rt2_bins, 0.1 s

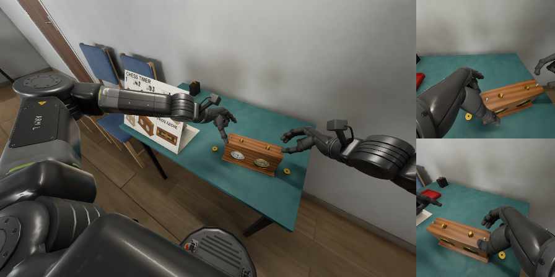R 482 -95 950, -1 61 -79, 100 1 0, 35, tips 15 22 124, 24 72 126, 7 72 125, -10 40 66, -21 39 60. L 479 107 950, 0 -62 -79, -100 -1 1, 71, tips 15 12 123, 15 -106 124, 6 -43 78, -10 -40 66, -21 -39 60. Base. Camera 99 31 1348, 59 27 -76, 39 -92 -3

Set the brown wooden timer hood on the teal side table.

0 128 128 128 128 128 128 160 128 127 128 128 129 128 128 128 128 128 128 128 128 128 128 128 128 128 128 128 128 66 128 128 128 128 128 128 128 128 128 128 128 128 128 128 128 128 128 128
